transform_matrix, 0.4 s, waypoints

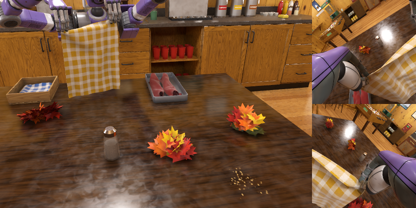R 529 -198 1097, 5 1 -100, 96 26 5, 0, tips 15 47 121, 21 54 124, 4 56 124, -13 53 122. L 471 16 1113, 5 0 -100, -100 -3 -5, 0, tips 16 -45 122, 22 -58 126, 4 -55 124, -12 -52 122. Base. Camera 1648 -202 1258, -84 31 -44, 35 94 0
right matrix: -0.263 0.963 0.050 0.529 0.965 0.263 0.015 -0.198 0.001 0.052 -0.999 1.097; gripper: 0.000; thumb: 0.015 0.047 0.121; index: 0.021 0.054 0.124; middle: 0.004 0.056 0.124; ring: -0.013 0.053 0.122
left matrix: 0.034 -0.998 0.051 0.471 -0.999 -0.034 0.004 0.016 -0.002 -0.051 -0.999 1.113; gripper: 0.000; thumb: 0.016 -0.045 0.122; index: 0.022 -0.058 0.126; middle: 0.004 -0.055 0.124; ring: -0.012 -0.052 0.122
base: 0.000 0.000 0.000

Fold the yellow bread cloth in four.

right matrix: -0.265 0.963 0.047 0.549 0.964 0.264 0.015 -0.191 0.002 0.049 -0.999 1.082; thumb: 0.018 0.058 0.117; index: 0.021 0.046 0.121; middle: 0.005 0.051 0.122
left matrix: 0.034 -0.998 0.048 0.491 -0.999 -0.034 0.004 0.022 -0.002 -0.048 -0.999 1.099; thumb: 0.018 -0.058 0.116; index: 0.020 -0.045 0.121; middle: 0.004 -0.051 0.122
